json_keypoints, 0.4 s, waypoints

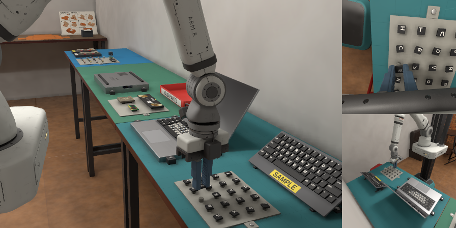R 511 -10 851, -1 -1 -100, 95 30 -1, 15. Base. Camera 275 -680 1256, 22 92 -32, 97 -23 1
{"arm": {"points": [512.0, -9.5, 970.9, 494.5, -15.5, 851.1, 527.9, -4.8, 850.8]}, "base": [0.0, 0.0, 0.000]}

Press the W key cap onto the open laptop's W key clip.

{"arm": {"points": [534.7, 133.8, 986.1, 523.3, 122.9, 866.2, 544.8, 144.6, 866.0]}, "base": [0.2, 0.0, 0.000]}
